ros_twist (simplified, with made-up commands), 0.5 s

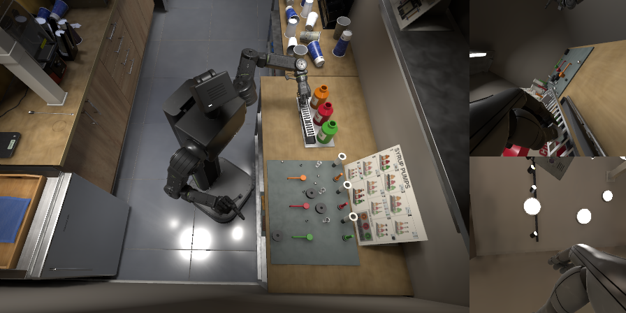R 351 -244 372, 80 -18 57, -57 3 82, 81, tips 13 -10 103, 18 89 104, 3 90 105, -11 90 102, -24 88 86. L 261 536 112, 43 -13 -89, -52 77 -37, 0, tips 13 -36 104, 19 -46 105, 6 -46 105, -9 -36 47, -18 -35 43. Base. Camera 470 -397 1275, -26 33 -91, 81 59 -1

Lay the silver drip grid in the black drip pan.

right_twist: {linear: {x: 0.002, y: 0.000, z: -0.001}, angular: {x: 0.00, y: 0.00, z: 0.00}}
right_gripper: {position: 0.081}
right_thumb: {thumb_x: 0.000, thumb_y: 0.000, thumb_z: 0.000}
right_index: {index_x: 0.000, index_y: 0.000, index_z: 0.000}
right_middle: {middle_x: 0.000, middle_y: 0.000, middle_z: 0.000}
right_ring: {ring_x: 0.000, ring_y: 0.000, ring_z: 0.000}
right_little: {little_x: 0.000, little_y: 0.000, little_z: 0.000}
left_twist: {linear: {x: 0.030, y: 0.023, z: -0.046}, angular: {x: 0.00, y: 0.00, z: -0.01}}
left_gripper: {position: 0.000}
left_thumb: {thumb_x: 0.000, thumb_y: 0.000, thumb_z: 0.000}
left_index: {index_x: 0.000, index_y: 0.000, index_z: 0.000}
left_middle: {middle_x: 0.000, middle_y: 0.000, middle_z: 0.000}
left_ring: {ring_x: 0.000, ring_y: 0.000, ring_z: 0.000}
left_little: {little_x: 0.000, little_y: 0.000, little_z: 0.000}
cmd_vel: {linear: {x: 0.000, y: 0.000}, angular: {z: 0.000}}
